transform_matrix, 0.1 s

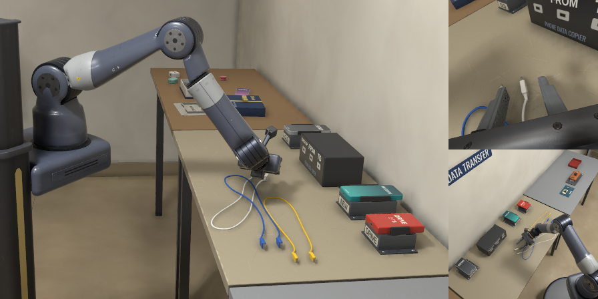R 408 -460 44, 84 21 -50, 24 -97 -1, 45. Base. Camera -1223 -1277 696, 82 48 -31, 52 -85 5
matrix: 0.484 0.240 0.841 0.408 0.113 -0.971 0.212 -0.460 0.867 -0.007 -0.497 0.044; gripper: 0.045
base: 0.000 0.000 0.000

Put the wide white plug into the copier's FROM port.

matrix: 0.484 0.240 0.841 0.408 0.113 -0.971 0.212 -0.460 0.868 -0.007 -0.497 0.044; gripper: 0.035
